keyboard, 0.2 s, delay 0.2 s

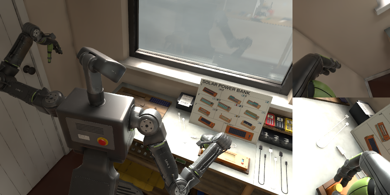R 345 957 762, 0 100 2, -11 -2 99, 14, tips 15 33 123, 24 63 125, 7 61 124, -10 42 56, -22 42 51. L -529 611 1157, 0 100 0, -24 0 -97, 96, tips 15 12 123, 21 -106 124, 4 -106 125, -13 -107 122, -28 -104 102. Base. Camera 1006, 2 62 79, 100 -3 0

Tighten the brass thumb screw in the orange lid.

R> d1 q24 x1
